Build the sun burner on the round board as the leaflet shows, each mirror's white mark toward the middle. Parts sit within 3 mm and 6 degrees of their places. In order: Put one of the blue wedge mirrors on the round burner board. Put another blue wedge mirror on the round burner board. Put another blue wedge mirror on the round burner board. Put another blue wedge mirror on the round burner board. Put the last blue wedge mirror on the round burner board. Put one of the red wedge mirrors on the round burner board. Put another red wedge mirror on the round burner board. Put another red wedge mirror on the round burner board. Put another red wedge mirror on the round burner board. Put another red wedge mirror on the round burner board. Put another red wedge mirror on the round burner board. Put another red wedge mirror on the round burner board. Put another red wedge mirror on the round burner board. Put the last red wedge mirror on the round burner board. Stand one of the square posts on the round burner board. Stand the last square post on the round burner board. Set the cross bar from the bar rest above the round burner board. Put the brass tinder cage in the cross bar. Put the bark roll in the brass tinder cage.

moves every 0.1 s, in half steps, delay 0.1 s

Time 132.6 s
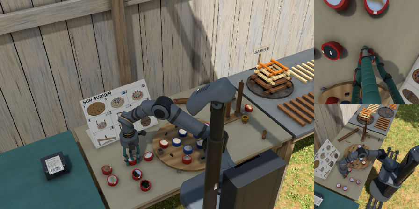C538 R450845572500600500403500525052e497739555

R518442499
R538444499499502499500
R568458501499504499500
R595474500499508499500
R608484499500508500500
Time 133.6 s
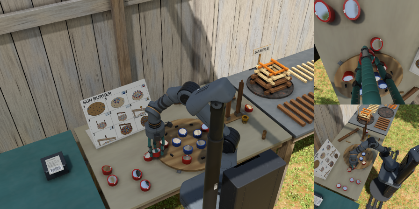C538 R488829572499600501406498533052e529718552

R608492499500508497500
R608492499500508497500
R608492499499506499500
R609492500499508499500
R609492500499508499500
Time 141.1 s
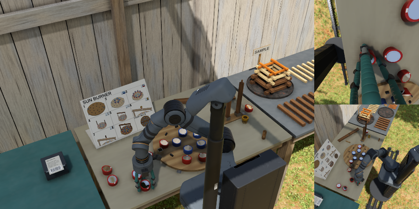C538 R470844527500600500405500531066e509727529

hold
R500500500499500499480
R500500500e504508501
R500500500500500500500e506502500
Re504502499
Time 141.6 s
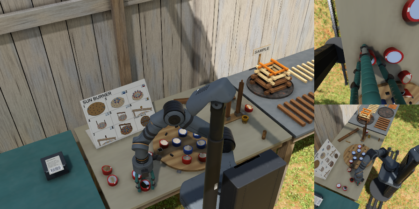C538 R470845527500600499405501530061e509728530

hold
hold
R500500500500500500493
R500500500500500500504
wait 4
R499476501
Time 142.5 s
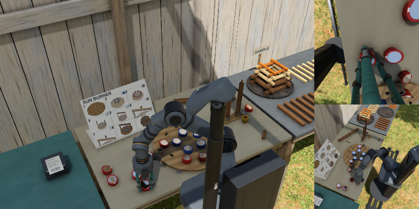C538 R470845527500600500405500530052e510728529

R499454501
R503438506
R511434514
R526448541500508500500
R541470569500516500500
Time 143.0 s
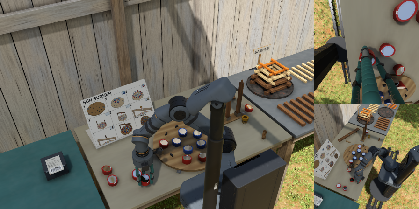C538 R471835528500600500405500530052e516720531

R551486587499520499500
R554494593500518497500
R555500594501518499500
R555500591501520499500
R555498591500520500500
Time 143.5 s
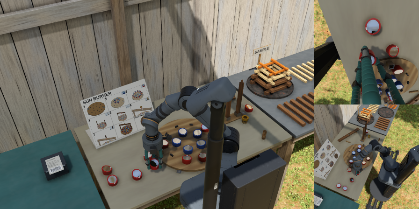C538 R484829551500600499411500545052e527716542

R556500593501518499500
R555500594503518500500
R554500593503520500500
R555498594501520499500
R555498594501518499500e533516543
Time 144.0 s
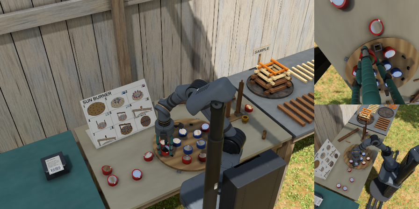C538 R499829577500600500421500561052e537716554

R555500594500518500500
R555500591501520501500
R554500593503520500500
R554500593503518500500
R555500594501518499500
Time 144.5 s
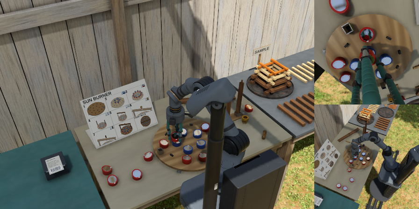C538 R514828602500600499433500574052e546721567

R556500593501520499500
R555500594503520500500
R555500594503518500500
R552502591503520500500
R551508587503522500500
